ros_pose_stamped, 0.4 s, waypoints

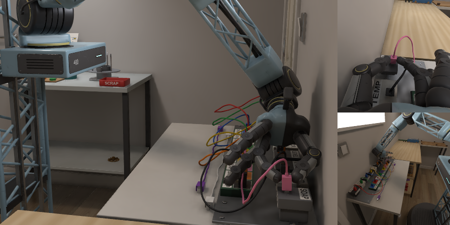R 756 -445 90, 1 -88 -47, -100 -1 0, 14, tips 0 -20 175, 30 110 168, 0 17 178, -30 109 169. Base. Camera 673 -1274 394, -17 96 -22, 98 18 0
pose: {position: {x: 0.7559, y: -0.4452, z: 0.0896}, orientation: {x: 0.609, y: -0.602, z: 0.369, w: 0.362}}
gripper: {position: 0.0141}
thumb: {thumb_x: 0.0000, thumb_y: -0.0205, thumb_z: 0.1755}
index: {index_x: 0.0303, index_y: 0.1101, index_z: 0.1681}
middle: {middle_x: 0.0000, middle_y: 0.0169, middle_z: 0.1775}
ring: {ring_x: -0.0303, ring_y: 0.1091, ring_z: 0.1690}
base: {forward: 0.0000, left: 0.0000, turn_left: 0.000}

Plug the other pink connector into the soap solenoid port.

pose: {position: {x: 0.7559, y: -0.4467, z: 0.0866}, orientation: {x: 0.609, y: -0.602, z: 0.368, w: 0.362}}
gripper: {position: 0.0261}
thumb: {thumb_x: 0.0000, thumb_y: -0.0262, thumb_z: 0.1758}
index: {index_x: 0.0303, index_y: 0.1244, index_z: 0.1568}
middle: {middle_x: 0.0000, middle_y: 0.0228, middle_z: 0.1783}
ring: {ring_x: -0.0303, ring_y: 0.1250, ring_z: 0.1564}
